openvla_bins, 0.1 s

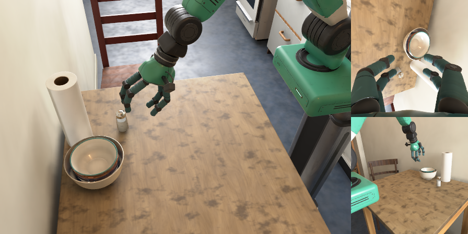R -98 -31 864, -46 74 49, -81 -12 -58, 62, tips 18 -39 147, 18 39 147, -18 39 147, -18 -39 147. Camera 841, 0 -70 -72

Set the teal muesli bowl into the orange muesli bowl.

done
